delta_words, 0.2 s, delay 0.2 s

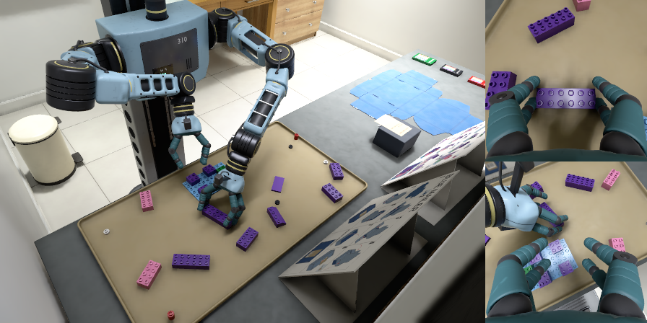R -119 673 685, 16 81 -56, -97 1 -26, 51, tips 19 -34 131, 19 34 131, -19 34 131, -19 -33 132. L -41 768 571, -35 78 -52, -83 0 56, 75, tips 19 46 131, 19 -45 131, -19 -53 130, -19 52 130. Base. Camera 805, 3 70 72, 100 -4 0

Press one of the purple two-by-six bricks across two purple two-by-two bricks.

R left 72 up 39 near 77 tipaway 4 cw 36 open 1t500500500i500500500m500500500r500500500 L left 5 up 45 away 15 ccw 9 open 1t500500501i500500500m500540497r500460497 B500500500
